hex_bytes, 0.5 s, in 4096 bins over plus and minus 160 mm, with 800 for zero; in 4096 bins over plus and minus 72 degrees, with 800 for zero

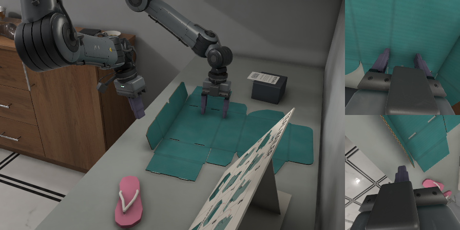R -102 564 930, 26 96 -9, 69 -25 -68, 0. L 157 654 1090, -5 99 -13, -94 0 33, 70. Base. Camera 670, 0 52 85, 100 0 0

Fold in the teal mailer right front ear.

73379E9F282D7EBA0FFEB800800800800800800416800800800
